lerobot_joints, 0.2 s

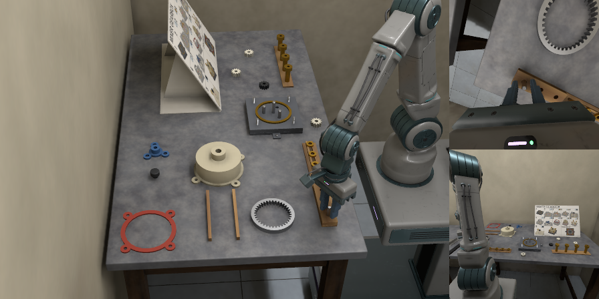R joints -7 9 36 127 -8 46 15, 338 236 39, 0 0 -100, 55 -84 0, 26. Torso joints 410. Base. Camera 657 1277 1161, -4 -75 -66, -100 5 0
{"j1.pos": -6.9, "j2.pos": 9.4, "j3.pos": 36.1, "j4.pos": 126.9, "j5.pos": -7.8, "j6.pos": 45.7, "j7.pos": 14.8, "grip.pos": 23, "t1.pos": 409.8, "forward.pos": 0.0, "left.pos": 0.0, "turn_left.pos": 0.0}

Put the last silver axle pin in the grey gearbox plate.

{"j1.pos": -6.9, "j2.pos": 9.5, "j3.pos": 36.1, "j4.pos": 126.9, "j5.pos": -7.9, "j6.pos": 45.7, "j7.pos": 14.9, "grip.pos": 0, "t1.pos": 409.8, "forward.pos": 0.0, "left.pos": 0.0, "turn_left.pos": 0.0}
